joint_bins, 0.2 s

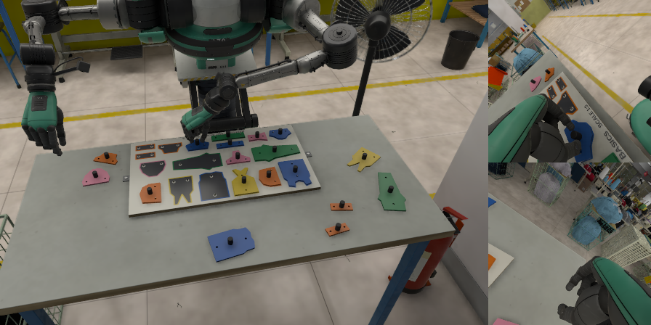R joints 107 101 -92 116 77 -60 23, 465 -450 175, 0 0 -100, 100 -8 0, 13, tips 15 27 125, 15 66 125, 7 44 74, -10 40 66, -21 39 60. L joints 95 23 -107 116 78 -38 -2, 316 -109 27, 0 0 -100, 11 99 0, 9, tips 15 -29 125, 16 -62 126, 7 -44 64, -10 -43 56, -22 -41 52. Torso joints 198. Base. Camera 1261 -135 783, -72 14 -68, 19 98 0

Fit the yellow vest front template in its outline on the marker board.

128 128 128 128 128 128 128 33 128 128 128 128 128 128 128 128 128 128 128 128 128 128 128 134 137 133 136 136 123 127 35 128 126 128 128 128 128 128 126 131 128 128 130 129 129 131 128 128 128 128
